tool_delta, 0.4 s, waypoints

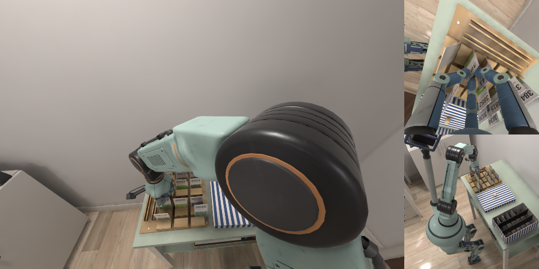R -157 547 258, 0 100 0, -7 0 100, 10, tips 0 -11 147, 11 7 147, -12 7 147. Base. Camera 622, 0 64 77, 100 0 0

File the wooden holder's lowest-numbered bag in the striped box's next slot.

R500496500500500500490t500502499i497498500m507496500 B500500500
